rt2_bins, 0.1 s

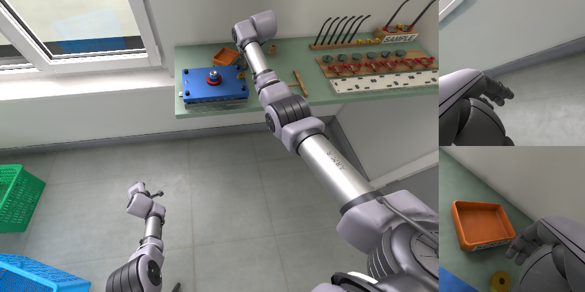R 700 -567 861, -1 0 -100, 86 -52 -1, 50, tips 15 14 124, 23 79 125, 5 80 125, -11 40 66, -27 37 59. L 617 80 479, 0 0 -100, -100 0 0, 96, tips 15 12 123, 26 -105 124, 5 -106 125, -16 -106 122, -40 -102 103. Base. Camera 212 -41 1384, 39 -31 -87, -62 -78 0

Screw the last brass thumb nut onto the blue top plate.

0 128 128 128 128 128 128 122 128 128 128 128 128 128 128 128 128 128 128 128 128 128 128 128 128 128 128 128 128 0 128 128 128 128 128 128 128 128 128 128 128 128 128 128 128 128 128 128
